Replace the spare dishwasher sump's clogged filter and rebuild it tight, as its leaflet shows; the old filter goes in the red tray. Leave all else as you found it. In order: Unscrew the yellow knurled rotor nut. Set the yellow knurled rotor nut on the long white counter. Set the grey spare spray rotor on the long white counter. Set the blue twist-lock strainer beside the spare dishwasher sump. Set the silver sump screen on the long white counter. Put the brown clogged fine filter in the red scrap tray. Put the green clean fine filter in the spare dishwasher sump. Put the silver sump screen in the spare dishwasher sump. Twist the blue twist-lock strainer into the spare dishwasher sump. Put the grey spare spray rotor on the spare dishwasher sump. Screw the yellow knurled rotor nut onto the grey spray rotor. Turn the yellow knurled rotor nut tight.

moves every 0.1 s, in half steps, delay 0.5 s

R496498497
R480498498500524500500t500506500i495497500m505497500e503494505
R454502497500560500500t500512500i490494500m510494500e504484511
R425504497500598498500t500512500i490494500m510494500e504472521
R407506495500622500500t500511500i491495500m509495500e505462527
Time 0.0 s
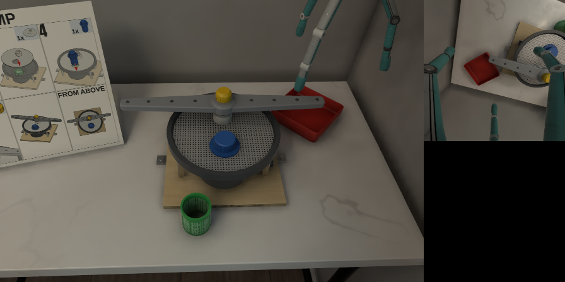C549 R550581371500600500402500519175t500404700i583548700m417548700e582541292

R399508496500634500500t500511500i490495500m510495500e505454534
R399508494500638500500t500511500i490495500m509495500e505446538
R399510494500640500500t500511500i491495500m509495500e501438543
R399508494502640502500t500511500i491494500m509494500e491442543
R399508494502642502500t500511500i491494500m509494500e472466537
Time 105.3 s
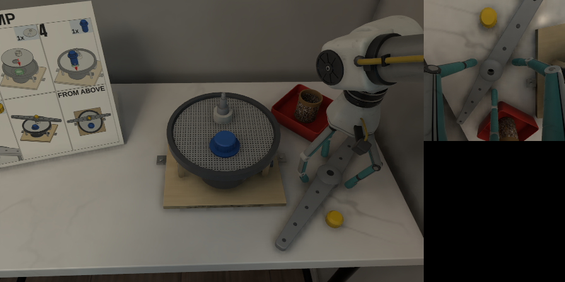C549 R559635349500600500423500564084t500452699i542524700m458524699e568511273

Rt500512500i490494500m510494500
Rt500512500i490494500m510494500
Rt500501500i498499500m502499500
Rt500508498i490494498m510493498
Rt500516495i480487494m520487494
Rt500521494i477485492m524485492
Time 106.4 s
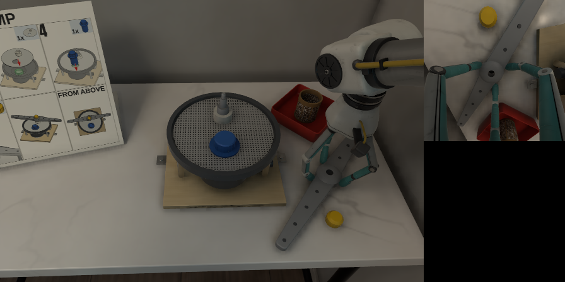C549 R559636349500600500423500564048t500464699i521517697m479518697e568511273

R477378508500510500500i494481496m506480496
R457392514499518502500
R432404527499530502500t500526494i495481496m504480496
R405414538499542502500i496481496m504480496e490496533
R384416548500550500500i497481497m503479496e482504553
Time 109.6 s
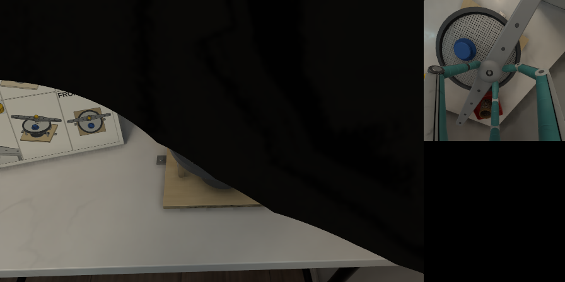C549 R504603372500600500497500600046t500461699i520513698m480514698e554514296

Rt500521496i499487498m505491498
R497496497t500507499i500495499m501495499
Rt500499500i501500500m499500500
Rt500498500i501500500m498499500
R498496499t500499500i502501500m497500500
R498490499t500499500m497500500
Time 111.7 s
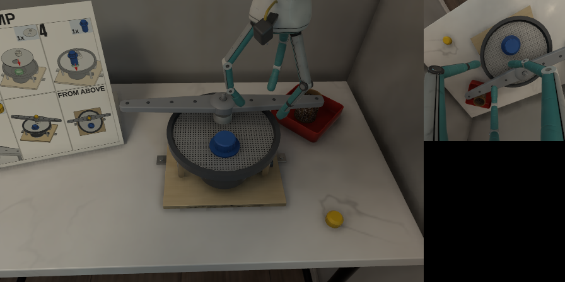C549 R526593352500600500430500572067t500460699i534520699m466520699e571500274

R572592429501426498500
R563598435501434498500
R555596443501440498500
R545582452500450500500
R534562462500462500500
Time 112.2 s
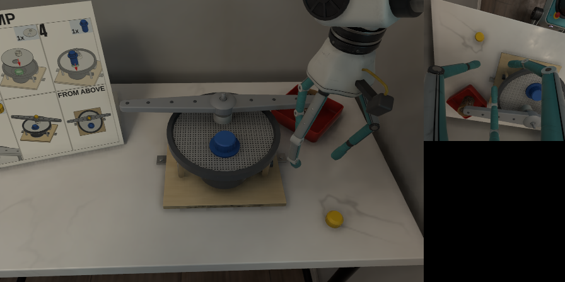C549 R544607335500600500401500516067t500460699i534520699m466520700e576494258

R518536477
R507516488
hold
hold
hold
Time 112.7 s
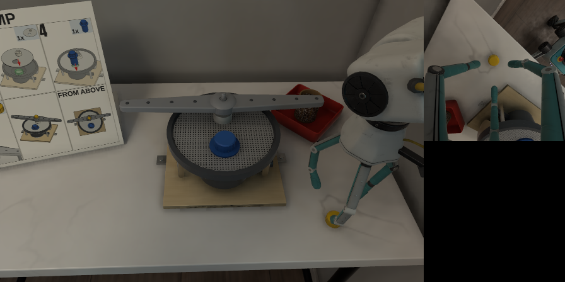C549 R556625324500600499403500476067t500460699i534520699m466520700e577496255

R498518499t500503500i498499500m502499500
R498536499502498501500t500505500i496498500m504497500
R496548498t500505500m504497500
R498542499t500505500i496498500m504497500
R496528498t500502500m503499500
Rt500509498i489494498m512494497
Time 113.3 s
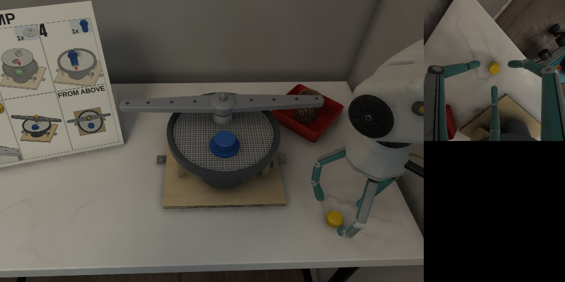C549 R557628323500600500404500472067t500460699i534520699m466520700e577497255

Rt500502500i499499500m502499500
Rt500499501m498501501
Rt500496501
Rm498501500
Rt500506500i495498501m506496500
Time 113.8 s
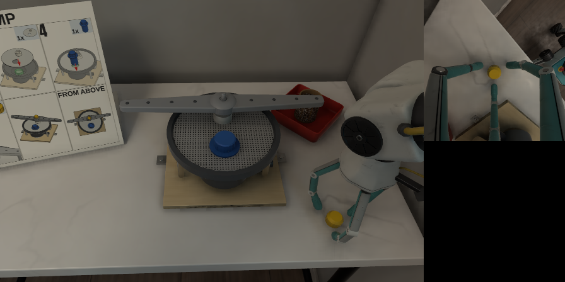C549 R557636323499600500404499471055t500466699i529517699m471517700e575501257

Rt500512500i490495501m511494500
Rt500512500i490494500m511494500
Rt500502499i498498499m502499499
Rt500506498i491495497m508495497
Rt500514496i483490494m517490494
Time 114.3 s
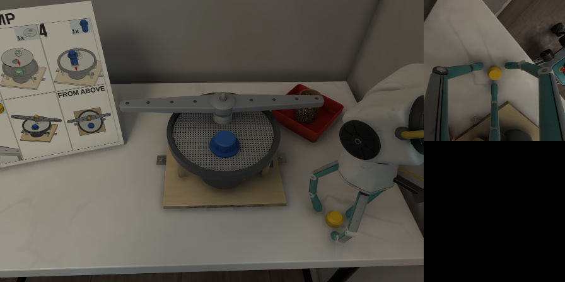C549 R557636323500600500404500471052t500468699i528516699m472516700e575501257

Rt500521494i475486491m525486491
hold
R496484500500498500500m523486490
R492462503500494500500t500517494
R478432517501480498500
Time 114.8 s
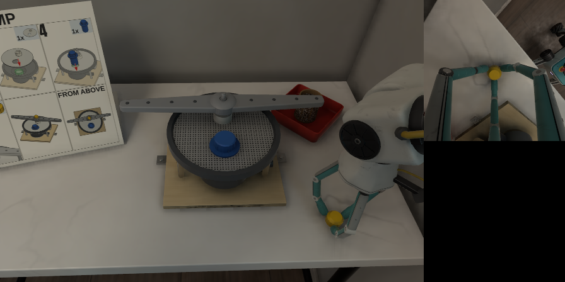C549 R557636323500600500404500471025t500481698i517510698m484509698e575501257

R460408533501462498500
R442392549500444500500
R432382558498434499500e500478520
R429388559498430499500
R429400559498430499500
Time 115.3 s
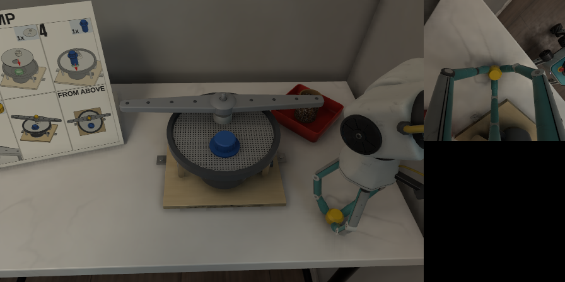C549 R556633324500600500405500469023t500482698i516510699m485509699e576500257

R425414563500424500500
R413418576500414500500
R404422583500404500500
R399426587500402500500
R402438586498402499500
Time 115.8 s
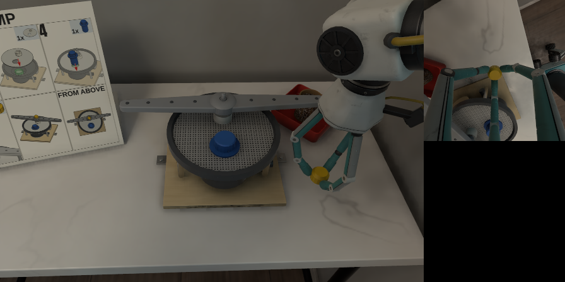C549 R544610335500600500428500431023t500482698i516510699m485509699e576495260

R402448586500400500500
R404466583500402500500
R408486578500408500500e448516591
R419504567500420500500
R436516553500436500500
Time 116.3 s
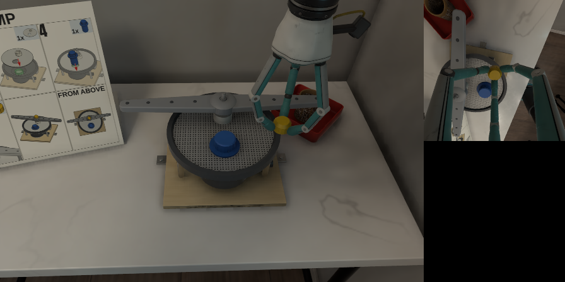C549 R525595351500600500484500401023t500483698i516510699m485509699e571499275

R456514536502456501500
R477508518
R489502506
hold
hold
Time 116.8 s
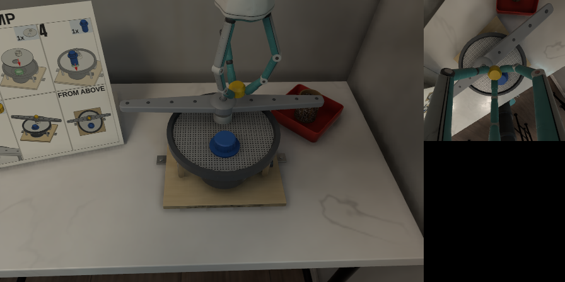C549 R508593367500600499544499410023t500483698i516510699m485509699e560503293

hold
R497502497
R498506495
R498512495
R499514497
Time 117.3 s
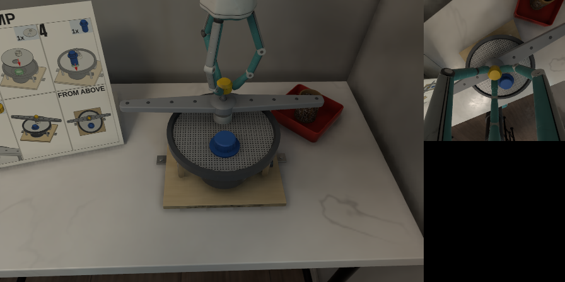C549 R505595369500600500553500415023t500483698i516510699m485509699e557504296

R499514497
R498512499
R496508498
hold
Rt500516495i476487491m524487490
hold
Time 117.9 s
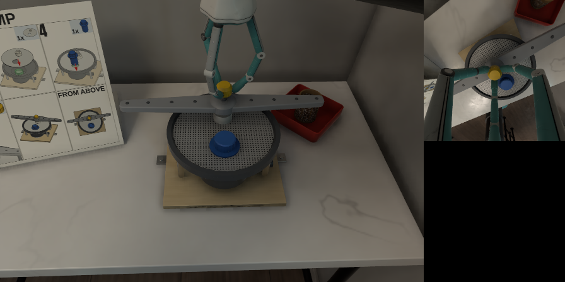C549 R505596369500600500553500415023t500483698i516510699m485509699e557505296

hold
R499500497500548500500
R499500497500596500500
R499500497500636500500
R499500497500652500500
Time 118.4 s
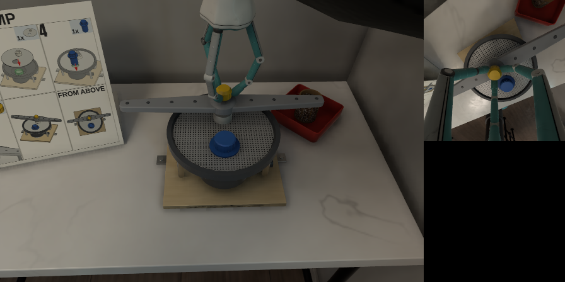C549 R505598369500600500553500415023t500482698i516510699m485509699e557506296

R499500497500656500500e500510496
R499500497500658500500
R499500497498658499500
R500500496498656499500
R500500496500656500500
R500500496500656500500
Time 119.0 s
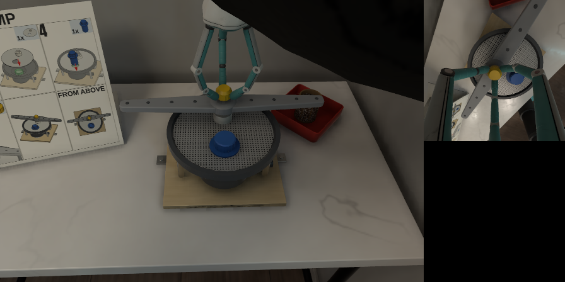C549 R505598369500600500484500401023t500482698i516509699m485510699e557508295

R498500495500656500500
R497500497500656500500e498514495
R497500497500656500500
R497500497500656500500
R497500497500656500500i475488490m523485490
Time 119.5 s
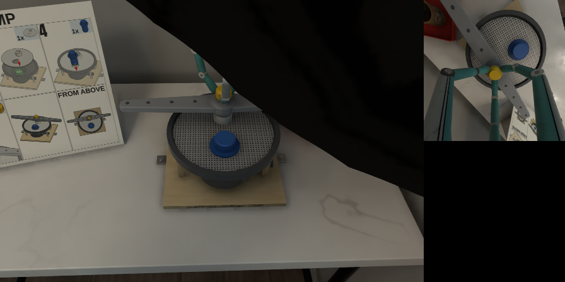C549 R505598369500600500405500470023t500482698i516509699m485510699e556512294

R497500497500658500500
R497500497500658500500
R496500498500656500500e493520497
R498500499500656500500
R498500499500656500500
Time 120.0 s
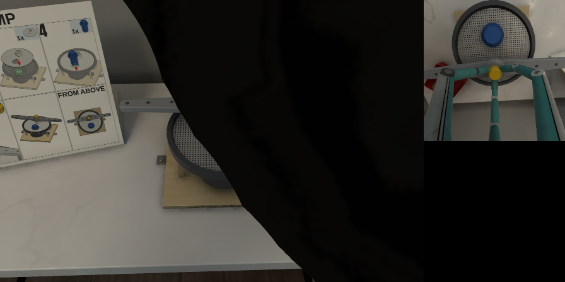C549 R505598369500600500429500571023t500482698i516509699m485510699e556515293

R498500499500656500500
R498500499500656500500e493524491
R498498499500656500500
R498500499500656500500
R498500499500658500500e491524490
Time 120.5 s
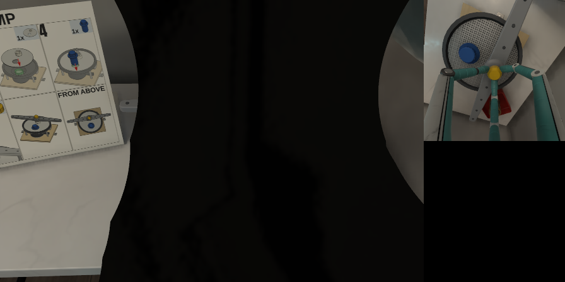C549 R505599369500600500531500595023t500482698i516510699m485509699e554520292

R499500497501650498500
R499500497501608498500
R499498497501560498500i476488491m524487490
hold
hold
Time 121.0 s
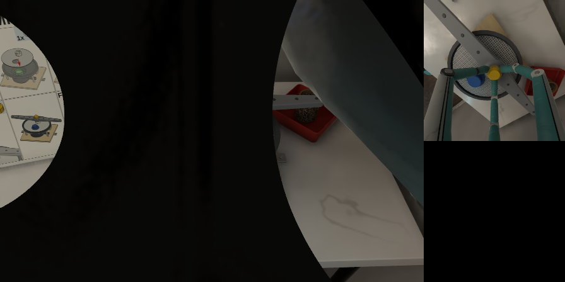C549 R505599369500600500596500527023t500482698i516510699m485509699e553524291

hold
hold
R499498497500494500500t500508498i488494496m512493496
R499496497500486500500t500501500i500500501m500500501
R499496497500466500500t500499500i501501500m499501500
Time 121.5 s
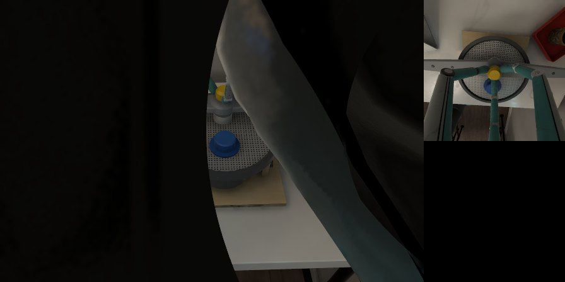C549 R505599369500600500591500459023t500482698i516510699m485509699e551527290

R498498499500444500500t500499500i501501500m499501500
R498498499500412500500t500499499i501501499m499501499
R498498499500384500500t500498500i502501500m498502500
R498496499500364500500t500495500i505502500m495504500e515470506
R497496497500354500500t500494501
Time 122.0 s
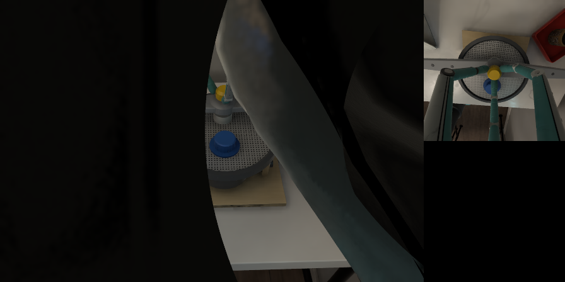C549 R505598369500600500594500465027t500480699i517511699m483509699e551527290

R499496497500352500500t500496501
R499496497500352500500m499500500
R498496499499352502500
R497498497500352500500
R498496499500352500500e508476506
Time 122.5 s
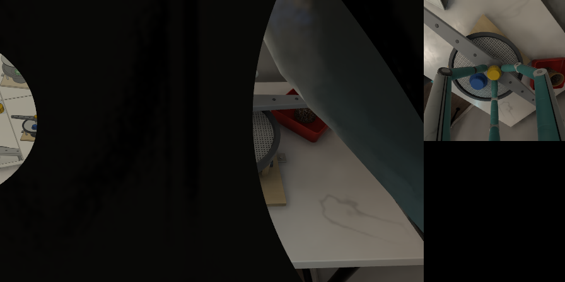C549 R505599369501600500591500541038t500475699i522513699m478513699e553523291

R497498497500352500500
R498496499500352500500
R496498498500352500500
R498496499500352500500
R499498497498352499500e504480506
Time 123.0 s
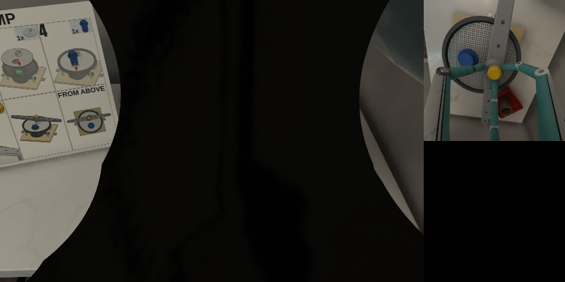C549 R505599369500600500511500599040t500473700i523513699m477513699e555518292

R499496497500352500500
R497498497500350500500
R497498497500350500500
R499498497501352498500e504480506
R498496499501352498500
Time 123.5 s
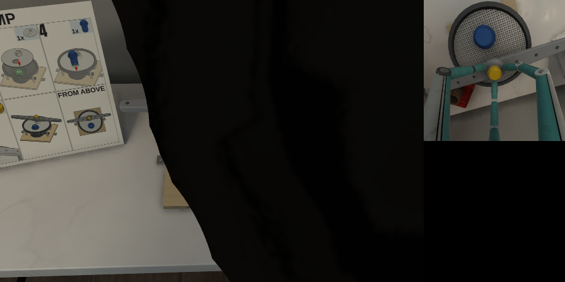C549 R505599369500600500419500559040t500473700i523513699m477513699e556515293

R498496499500352500500
R497496497500352500500
R497496497500352500500
R497498497500352500500
R498498499500352500500
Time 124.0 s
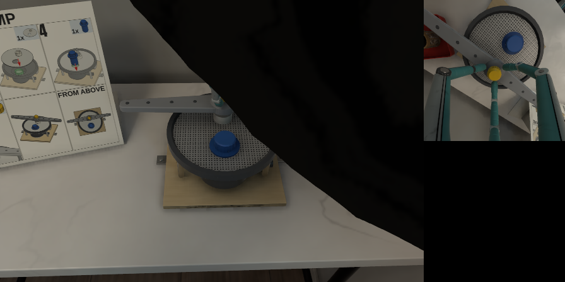C549 R505599369500600500408500460040t500473700i523513699m477513699e556511294

R498498499500352500500e502482505
R498498499500358500500
R499496497500398500500
R497496497500442500500
hold
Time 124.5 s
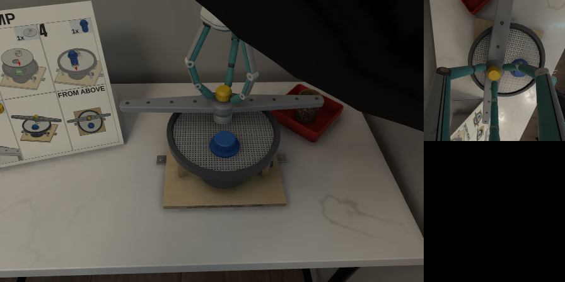C549 R505599369500600500488500401040t500473700i523513699m477513699e557508295

hold
hold
hold
R498498499500504500500t500505500i496497501m504498501
R497498501500510500500i492495501m508495501
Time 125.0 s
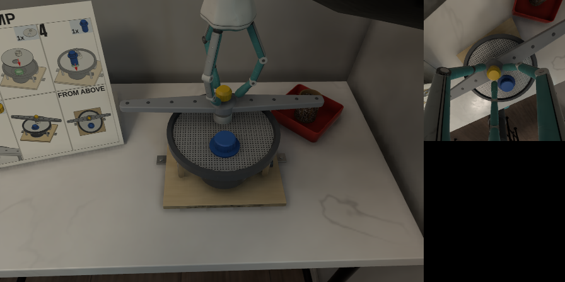C549 R505599369500600500551500414040t500473700i523513699m477513699e557506296

R496498500500520500500t500505500i496498500m504498500
R496498498500534500500t500505500i496498500m504497500
R496498498503568499500t500502500i496498499m504497499
R497498497503606499500t500507497i488493496m512492496
R497498497500634500500t500514494i479488491m521487491
R498496499500646500500t500516494i476488490m523485490e500510496
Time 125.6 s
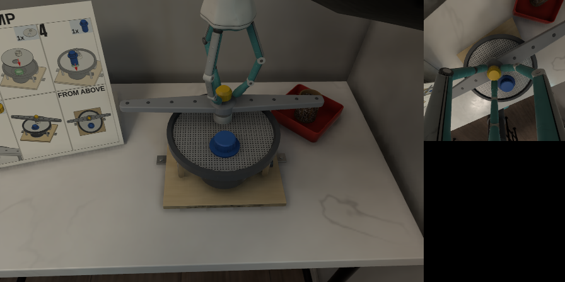C549 R505599369500600500548500412029t500478700i517510700m482511700e557506296

R498496499500650500500t500512496i480491493m517488493
R498496499500652500500
R498496499500652500500t500513496i479490492m519487492
R498496499500652500500t500514496i478490492m520487492
R498496499500652500500e498514495
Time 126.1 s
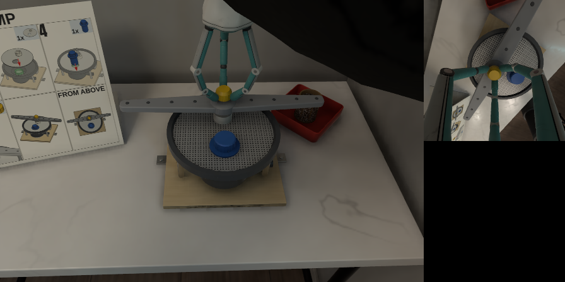C549 R505599369500600500491500400024t500481698i517508699m485510699e557508295

R498496499501652498500t500516495i475488490m522485490
R498496499501652498500t500518494i472487489m525483489
R498496499501652498500t500512497i480491493m517488493
R498496499500652500500t500514496i477490492m519486492e498514495
R498496499500652500500t500516495i475488490m522485490
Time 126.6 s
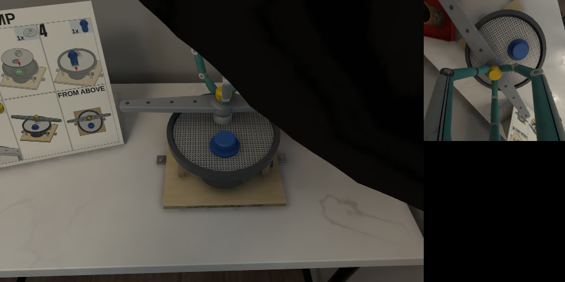C549 R505599369500600500405500470024t500481698i516508699m485510699e556512294

R498496499500652500500t500518494i472487489m524484489
R499496497500652500500
R499496497500652500500
R499496497501654498500e497518492
R497496497501654498500
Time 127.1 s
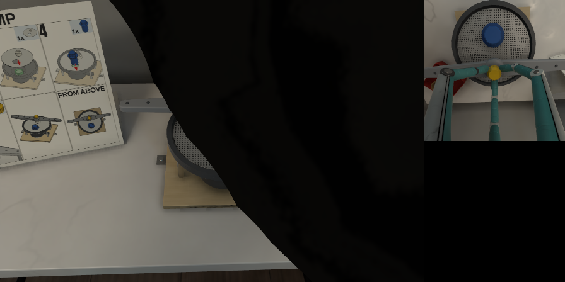C549 R505599369500600500427500569024t500481698i516508699m485509699e555515294

R497496497501652498500
R497496497500652500500
R497496497502652501500
R497496497500652500500e494520493
R496496498500652500500
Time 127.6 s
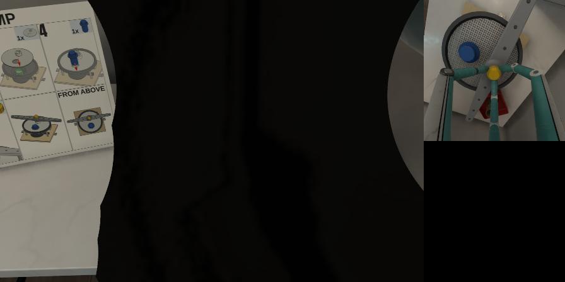C549 R505599369500600500526500597023t500481698i516508699m484509699e554519292

R496496498500652500500
R496496498501644498500
R496496498501604498500i474486489m526485489
R496496498500558500500
hold
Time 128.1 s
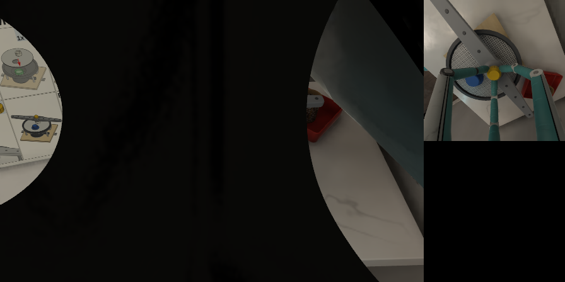C549 R505599369500600500594500534023t500481698i515508699m484509699e553523291

hold
hold
hold
R496496498501494498500t500509497i487493495m513492495
R496496498501486498500t500499500i500500501m500500501
